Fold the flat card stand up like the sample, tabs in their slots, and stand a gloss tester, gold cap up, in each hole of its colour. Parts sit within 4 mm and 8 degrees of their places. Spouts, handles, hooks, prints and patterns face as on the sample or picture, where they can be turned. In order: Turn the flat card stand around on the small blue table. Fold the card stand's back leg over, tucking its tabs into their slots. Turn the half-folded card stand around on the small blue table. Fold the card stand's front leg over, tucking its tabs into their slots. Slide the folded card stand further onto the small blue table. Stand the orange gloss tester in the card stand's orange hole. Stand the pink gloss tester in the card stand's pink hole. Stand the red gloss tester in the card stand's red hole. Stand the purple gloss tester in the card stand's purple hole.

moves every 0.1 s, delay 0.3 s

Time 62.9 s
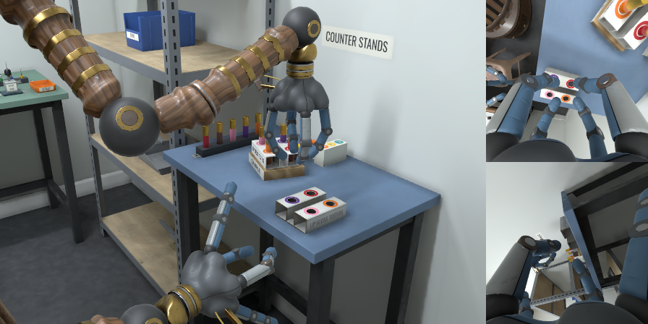C524 R509639451568499573432537563040t500470679i646500658m500530679r354500657e380603345 L533607511502600499483501599044t500531679i533500679m500468679r469500679e450573458

L494499557501480501500t500493497i489500495m500511495r511500495e534463514
L494500556501480501500t500499500i498500500m500501500r500500501e528477526
L494500557501480500500t500496499i495500498m500505498r505500498e523487534
L494499558501480500500t500503502i504500503m500495503r495500503e520490538
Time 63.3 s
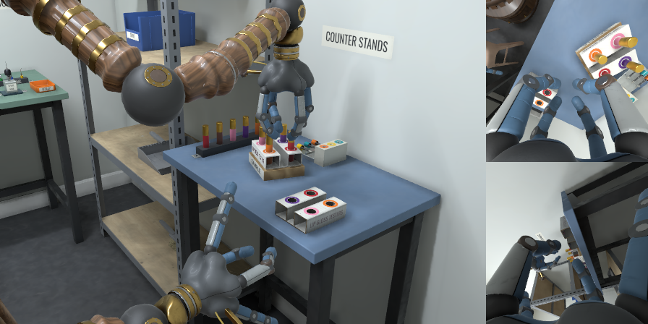C524 R509639451568499573432537563040t500470679i646500658m500530679r354500657e380603346 L529603534502600499452502588038t500528679i529500679m500471679r472500679e464556456

L495499557501480500500r496500501e519489540
L495500556501480500500e517489541
L494499556501480500500e515489543
L494499556501480499500i501500500e513489545
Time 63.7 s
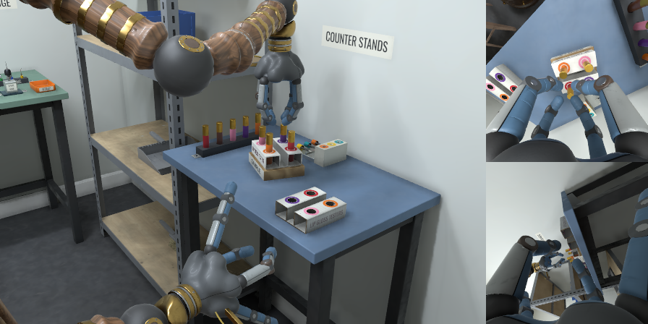C524 R509639451568499573432537563040t500470679i646500658m500530679r354500657e380603345 L527603559502600500428501569029t500525678i524500677m500476677r476500677e475548469

L494499556501480499500e511488546
L493500555501481499500e508489547
L492502553501482500500e505490547
L488508546500486500500
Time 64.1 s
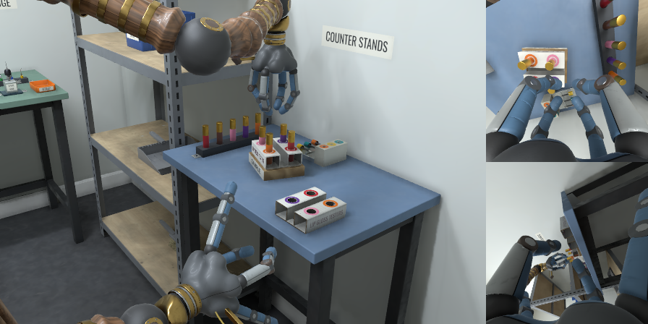C524 R509639451568499573432537563040t500470679i646500658m500530679r354500657e380603345 L525603584501600500410501544036t500527679i527500679m500472679r472500678e482543489

L485513538500492500500
L485514528500496500500
L487513519
L490509511
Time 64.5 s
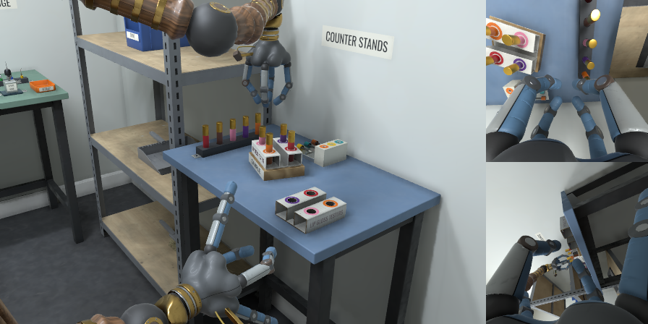C524 R509639452568500573432537563040t500470679i646500658m500530679r354500657e380603345 L521605607500600500402500519036t500527679i528500679m500472679r472500678e484539509

L493505506
L497501502
L498500500
hold
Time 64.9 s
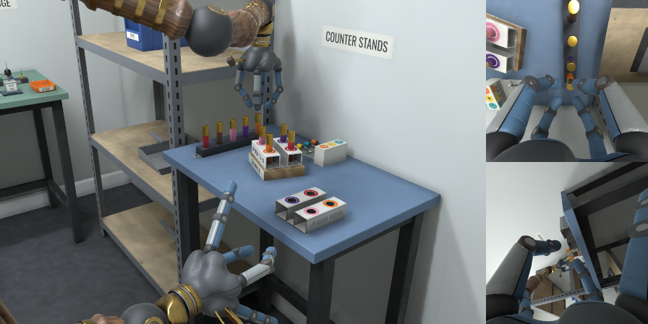C524 R509639452568499573432537563040t500470679i646500658m500530679r354500657e380603345 L516611617500600499401500516036t500527679i528500679m500472679r472500678e482541518

hold
L499498499
hold
L499497498
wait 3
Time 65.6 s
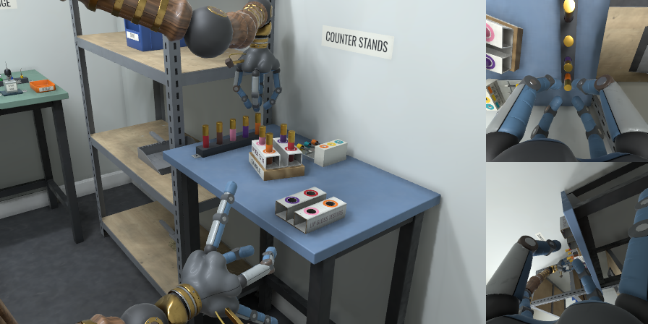C524 R509639452568499573432537563040t500470679i646500658m500530679r354500657e380603345 L515612618500600500401500516036t500527679i528500679m500472679r472500678e482542519

L500506500e500499503
L501514501t500497500i497500500m500503500r502500500
L501519502t500495500i495500500m500505500r504500500
L500521502t500495500i495500500m500506500
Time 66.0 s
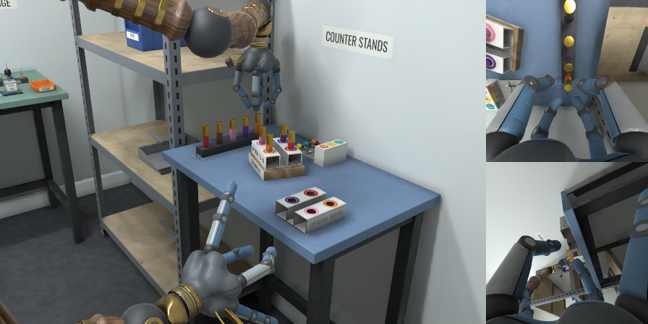C524 R509639452568499573432537563040t500470679i646500658m500530679r354500657e380603345 L516612617500600500401500516036t500527679i528500679m500472679r472500678e482541519

L499517501t500495500i494500500m500506500r504500501
L499510499t500495500i494500500m500506500r504500501
L499503498t500495500i494500500m500506500r505500500
Lt500494499i494500499m500506499r507500499
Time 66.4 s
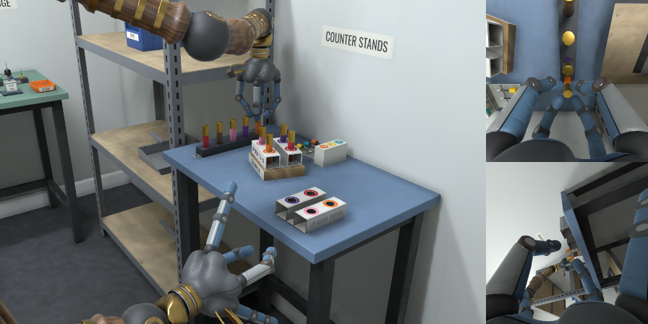C524 R509639452568500573432537563040t500470679i646500658m500530679r354500657e380603346 L516621619500600500401500516026t500522679i523500679m500477679r475500679e481544521

Lt500496499i494500499m500507499r506500499
Lt500500499i499500500m500501499r506500500
L499499500t500494497i492500496m500510495r508500496
Lt500487493i483500490m500518489r515500490
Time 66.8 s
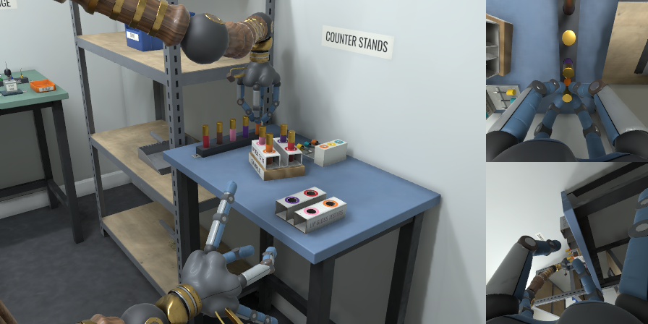C524 R509639452568499573432537563040t500470679i646500658m500530679r354500657e380603345 L516623618500600500401500516016t500517679i517500679m500482680r481500679e480545521

Lt500483491i477500485m500524485r521500486
hold
L499497499
L499489499
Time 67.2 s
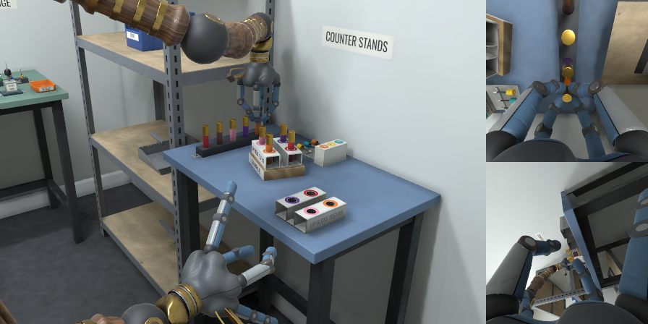C524 R509639452568499573432537563040t500470679i646500658m500530679r354500657e380603346 L516623619500600500401500516013t500516679i516500679m500483679r483500679e480545521

L499480499e505490498
L499469499e507485497
L499459498e508483497
L499450498502500499500e509482492
L500445496504500497500e509482486
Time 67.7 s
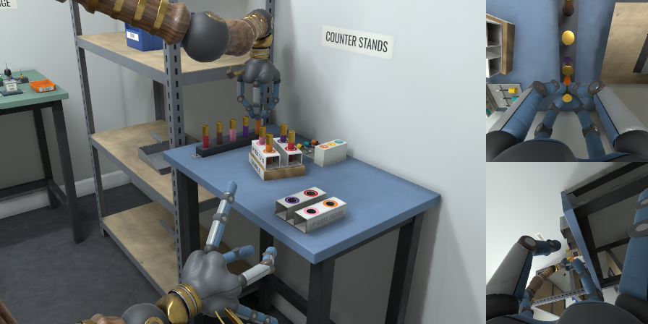C524 R509639452568499573432537563040t500470679i646500658m500530679r354500657e380603345 L516619619500600500401500516013t500516679i515500678m500484679r483500679e481543520

L503448484503500496500e509483477
L506457471502500496500e508486469
L511473458e504494461
L514487449e501499457
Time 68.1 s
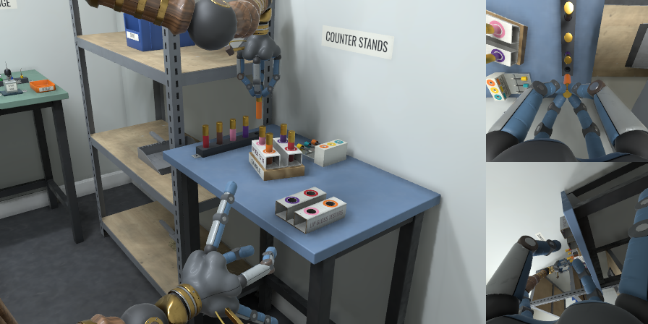C524 R509639452568499573432537563040t500470679i646500658m500530679r354500657e380603345 L517599618503600503401502516013t500516679i515500678m500484679r483500679e485536516

L515497446499501500500i480500488e498503456
L515500445e496504457
L515500445499500500500e494503457
L515499445e492502459
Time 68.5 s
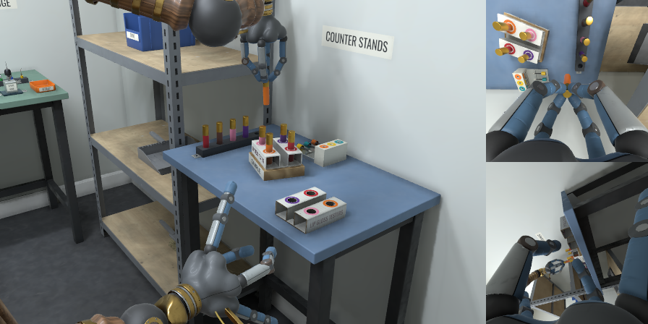C524 R509639451568499573432537563040t500470679i646500658m500530679r354500657e380603346 L521586601507600505401506516013t500516679i515500678m500484679r483500679e487532499

L515499445498500500500e491500461
L515499446e491498463
L515499446
L515499446499500500500
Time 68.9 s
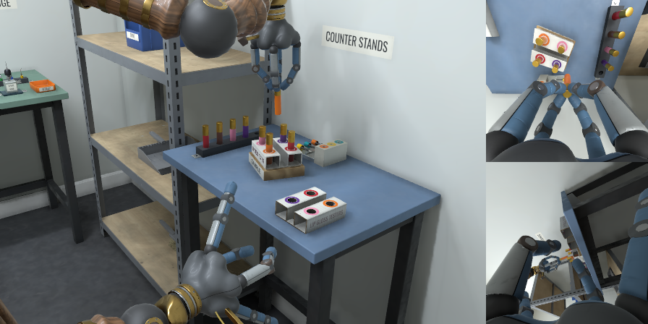C524 R509639451568499573432537563040t500470679i646500658m500530679r354500657e380603345 L528587577508600505402507516013t500516679i515500678m500484679r483500679e484534479

L515500446498500500500e487498467
L515499447e488495469
L515499447e487496470
L514500446499500500500e486497471
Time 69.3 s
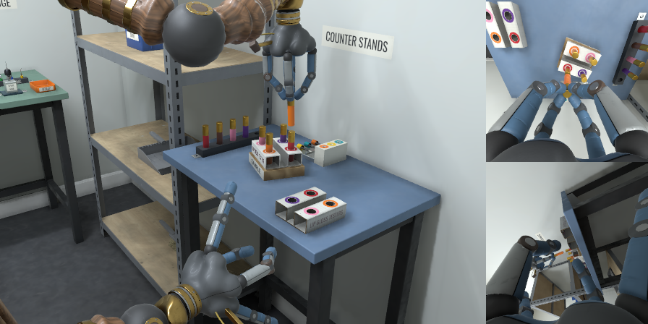C524 R509639451568499573432537563040t500470679i646500658m500530679r354500657e380603345 L535587553508600504402507516013t500516679i515500678m500484679r483500679e478535462

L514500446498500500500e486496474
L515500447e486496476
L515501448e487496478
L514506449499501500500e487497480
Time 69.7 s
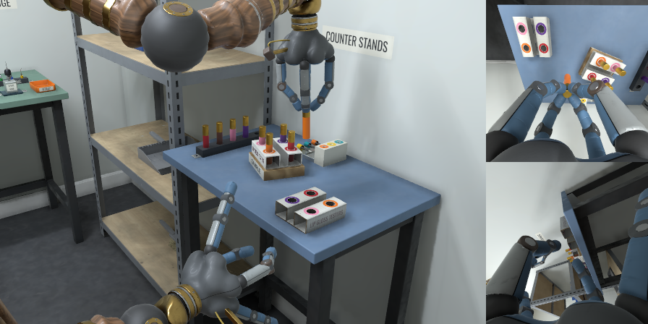C524 R509639451568499573432537563040t500470679i646500658m500530679r354500657e380603345 L542587529508600502402507516013t500516679i515500678m500484679r483500679e472533448

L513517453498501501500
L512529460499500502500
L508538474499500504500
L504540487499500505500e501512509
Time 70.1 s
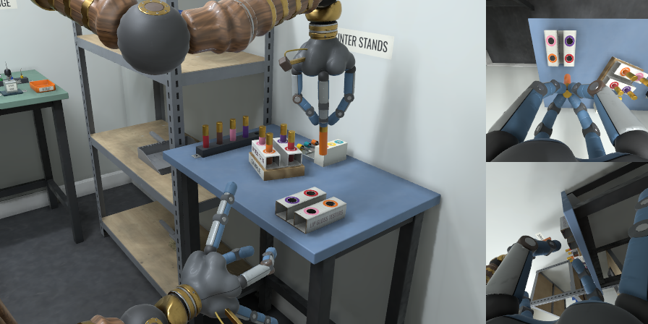C524 R509639451568499573432537563040t500470679i646500658m500530679r354500657e380603345 L549588506508600501402507516013t500516679i515500678m500484679r483500679e465532437

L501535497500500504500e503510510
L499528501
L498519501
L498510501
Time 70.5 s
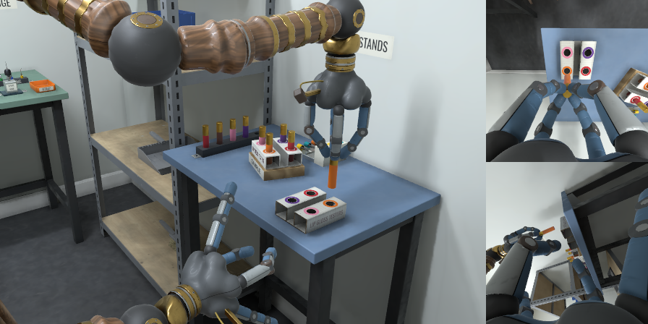C524 R509639451568499573432537563040t500470679i646500658m500530679r354500657e380603345 L553603493501600500401501516013t500516679i515500678m500484679r483500679e463536437

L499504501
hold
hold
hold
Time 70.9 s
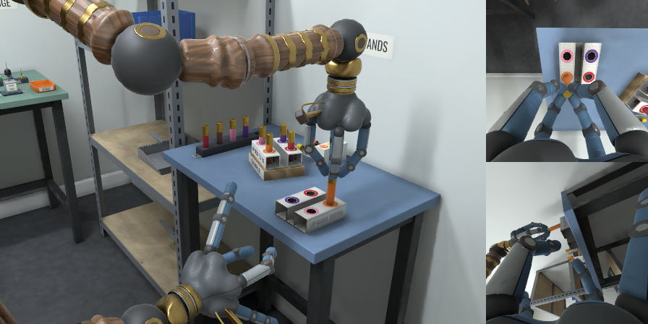C524 R509639451568499573432537563040t500470679i646500658m500530679r354500657e380603345 L552613493500600501401500516013t500516679i515500678m500484679r483500679e463540439

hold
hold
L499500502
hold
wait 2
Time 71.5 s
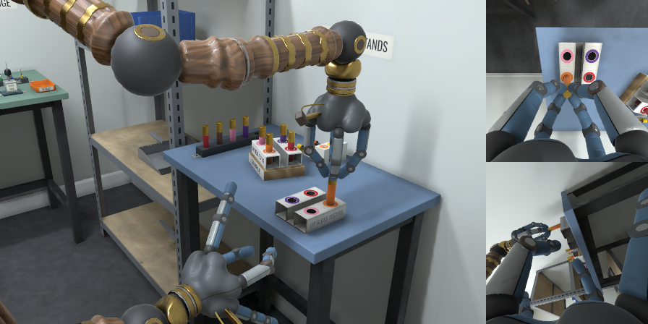C524 R509639451568499573432537563040t500470679i646500658m500530679r354500657e380603345 L553613493500600501401500516013t500516679i515500678m500484679r483500679e463540439

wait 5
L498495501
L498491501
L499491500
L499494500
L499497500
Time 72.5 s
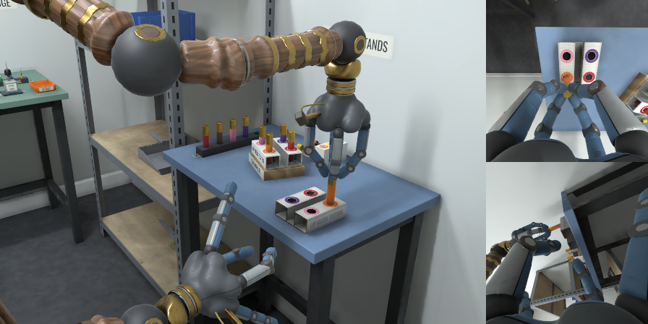C524 R509639451568499573432537563040t500470679i646500658m500530679r354500657e380603345 L552613493500600501401500516013t500516679i515500678m500484679r483500679e463540439

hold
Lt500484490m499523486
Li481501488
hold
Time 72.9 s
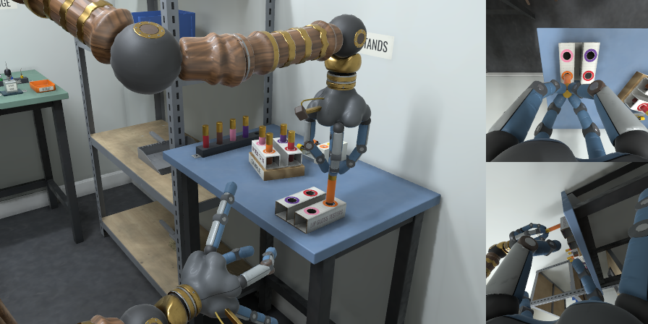C524 R509639451568499573432537563040t500470679i646500658m500530679r354500657e380603345 L552610493500600501401500516013t500516679i515500678m500484679r483500679e463539439

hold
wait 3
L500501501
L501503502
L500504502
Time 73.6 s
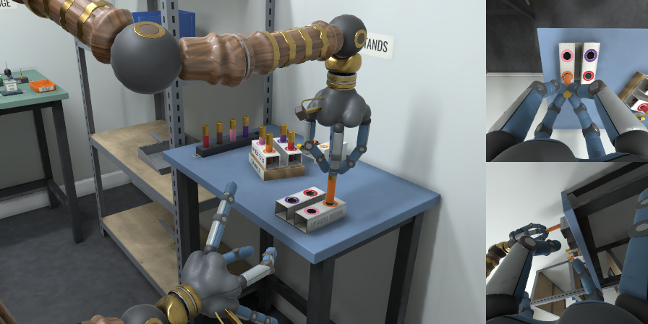C524 R509639451568499573432537563040t500470679i646500658m500530679r354500657e380603345 L552610493500600501401500516013t500516679i515500678m500484679r483500679e463539439

L499504502i481501489r521500487
L499504501
L499504501
L499503501
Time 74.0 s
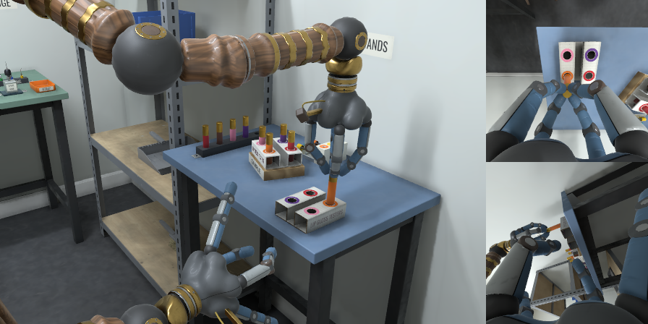C524 R509639451568499573432537563040t500470679i646500658m500530679r354500657e380603345 L553612493500600501401500516013t500516679i515500678m500484679r483500679e463540439

hold
hold
hold
L499503500
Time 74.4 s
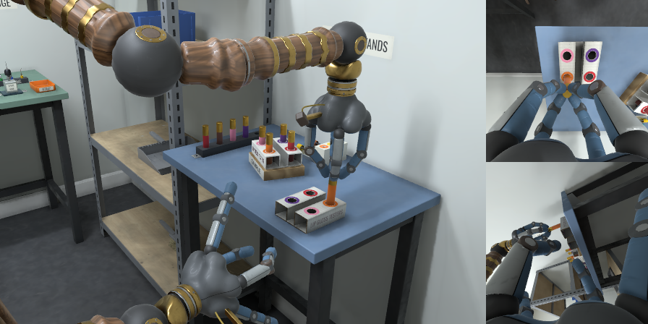C524 R509639451568499573432537563040t500470679i646500658m500530679r354500657e380603345 L553614493500600501401500516013t500516679i515500678m500484679r483500678e463541440

L499508500e502500503
L499512501
L499512501
L499511501
L499507501t500488493i486501492m500518490r516500490
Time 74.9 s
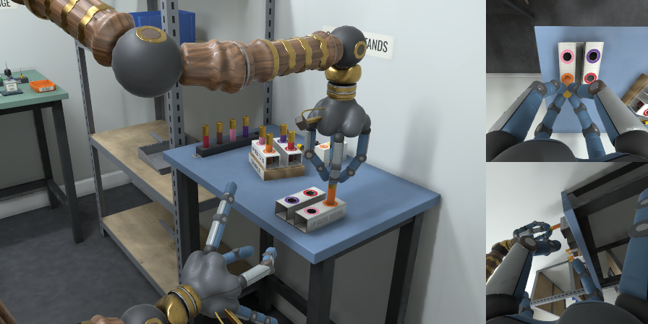C524 R509639451568499573432537563040t500470679i646500658m500530679r354500657e380603345 L553616493500600501401500517013t500516679i515500678m500484679r483500678e463541440

L498505501t500496498i495500498m500506497r506500497
L499503501t500501500i501500500m500499500r499500500
L499503501t500501500i501500500m500499500r499500500
L499503501t500501500i502500500m500498500r499500500
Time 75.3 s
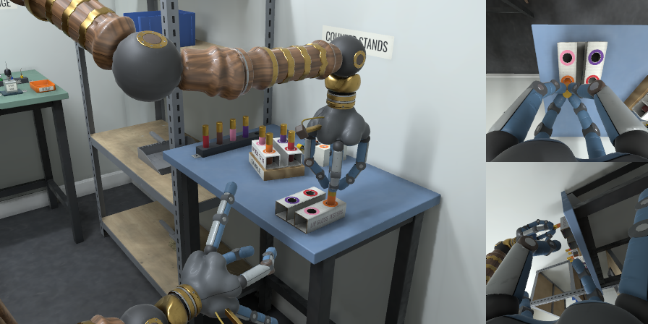C524 R509639451568499573432537563040t500470679i646500658m500530679r354500657e380603346 L553621493500600501401500516013t500516679i515500678m500484679r483500678e462543441

Lt500502500i502500500m500498500r498500500
Lt500506500i506500500m500494500r495500500
Lt500510500i510500500m500491500r490500500
L499495501t500507500r493500500
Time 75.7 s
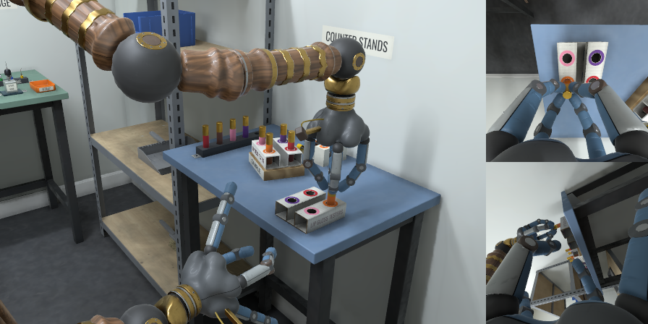C524 R509639451568499573432537563040t500470679i646500658m500530679r354500657e380603346 L553621493500600501401500516018t500518679i518500679m500481680r480500679e462544441

L499489501
L499479501499499500500
L498466501m500500499e506483496
L495461509500500499500e506482495
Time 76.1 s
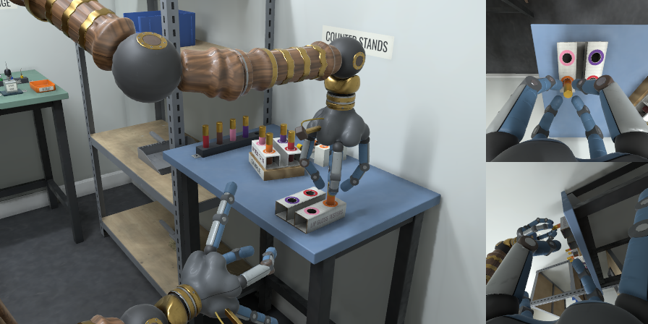C524 R509639451568499573432537563040t500470679i646500658m500530679r354500657e380603345 L553620493500600501401500516035t500527679i527500679m500473679r473500679e462544441

L487468525
L479480540500500499500
L475492548
L474499551e509506517
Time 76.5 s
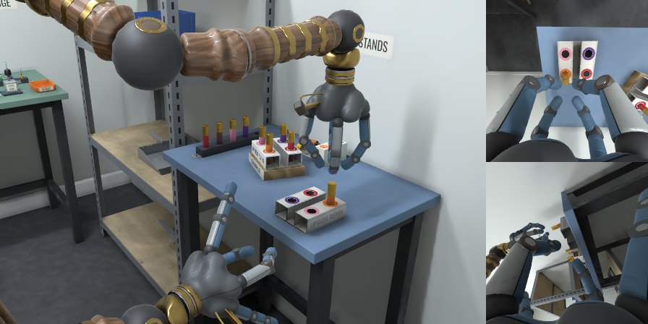C524 R509639451568499573432537563040t500470679i646500658m500530679r354500657e380603346 L552607496501600500401501516035t500527679i528500679m500473679r472500679e463538438

L474500552e510505519
L474500551e510507521
L474500551e510508523
L474499550e511507525
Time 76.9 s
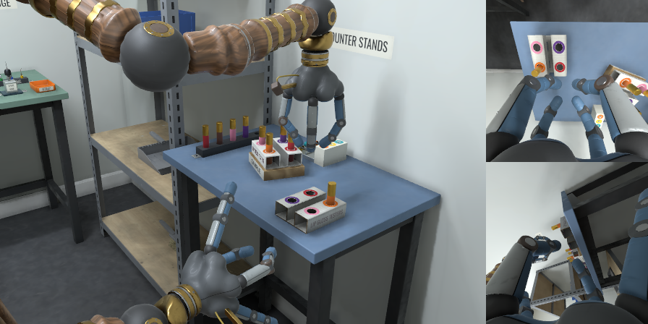C524 R509639451568499573432537563040t500470679i646500658m500530679r354500657e380603345 L541603516502600500401502516035t500527679i528500679m500473678r472500679e466540442

L474499550e511507526
L474500551e511507528
L474500550e511506531
L474499550501500500500e511505532
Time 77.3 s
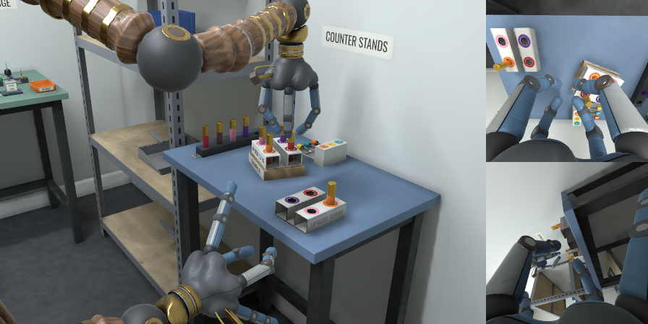C524 R509639451568499573432537563040t500470679i646500658m500530679r354500657e380603346 L530603539502600500401502516035t500527679i528500679m500473678r472500679e470542452

L474499550e510505534
L474500550e510504536
L474500550e509503538
L474500550e508504539
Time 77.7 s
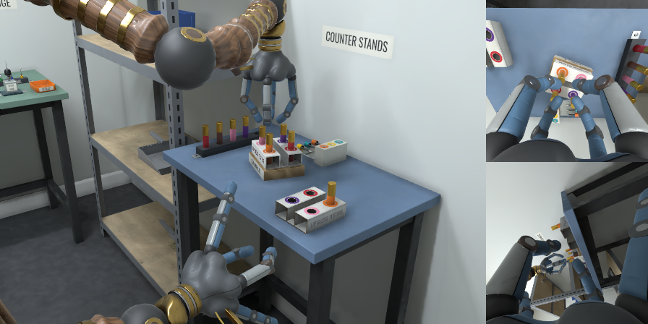C524 R509639451568499573432537563040t500470679i646500658m500530679r354500657e380603345 L519603561502600500401502516035t500527679i528500679m500473678r472500679e475545465

L474501550e507503540
L474505546e504504539
L476510540500500501500e501505536
L479514532e498507528
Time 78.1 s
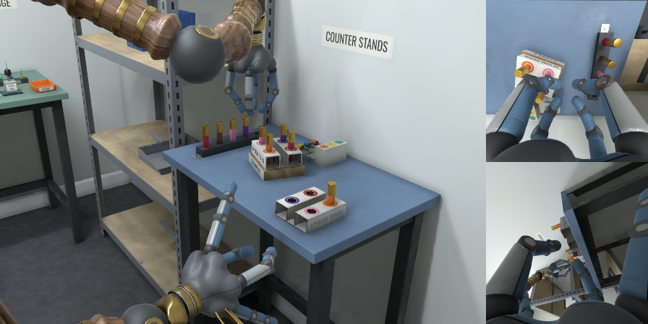C524 R509639451568499573432537563040t500470679i646500658m500530679r354500657e380603345 L509604583502600500401502516035t500527679i528500679m500473678r472500679e479546482

L483515523500500501500
L487512515
L491508509
L495503505
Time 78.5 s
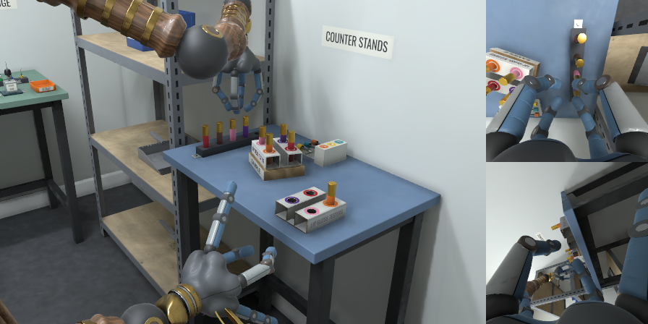C524 R509639452568499573432537563040t500470679i646500658m500530679r354500657e380603345 L499609600500600499401501516035t500527679i528500679m500473678r472500679e480548497

L497500502
hold
hold
hold
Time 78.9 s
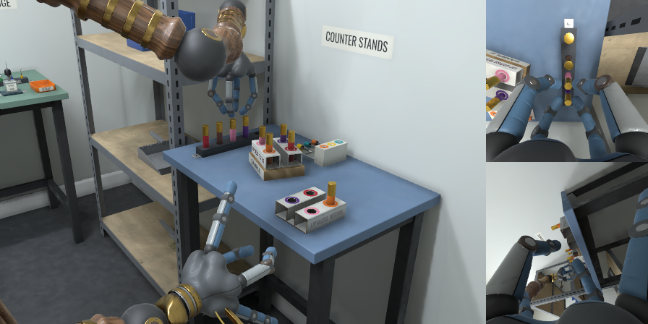C524 R509639452568499573432537563040t500470679i646500658m500530679r354500657e380603346 L496612604500600499401500516035t500527679i528500679m500473678r472500679e479551502

hold
hold
L499498498
L499498497
L499499498
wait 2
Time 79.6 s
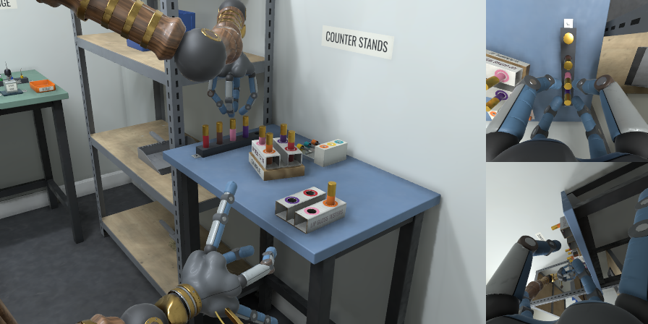C524 R509639452568499573432537563040t500470679i646500658m500530679r354500657e380603346 L496612604500600499401500516035t500527679i528500679m500473678r472500679e479551502

L499506500
L499513501501500500500t500497500i497500500m500502500r503500500
L498519501t500494500i495500500m500504500r505500500
L498521501i495500500r505500500e496507500
